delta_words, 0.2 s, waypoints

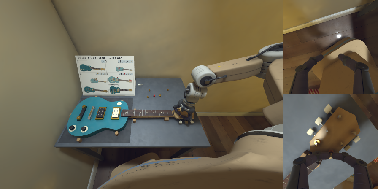R 245 543 295, 0 100 1, 65 0 -76, 3, tips 0 -10 125, 0 10 126. L -320 917 -162, 0 100 0, 22 0 98, 40, tips 0 28 146, 0 -28 147. Base. Head -20 49. Camera 1347, 0 75 66, 100 0 0

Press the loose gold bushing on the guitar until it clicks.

R right 1 down 14 near 2 tipaway 0 close 3t500500503i500495502 L right 0 open 1t500500500i500500500 B500500500
